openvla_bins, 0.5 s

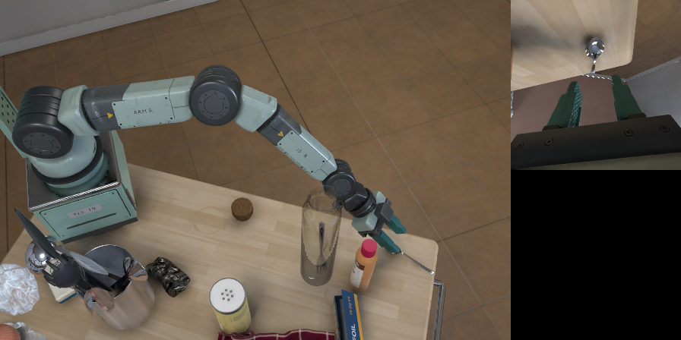R 333 164 1139, 68 64 36, 44 -75 49, 44. Camera 1115, -7 -58 -81

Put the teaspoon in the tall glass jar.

153 153 146 128 129 130 119
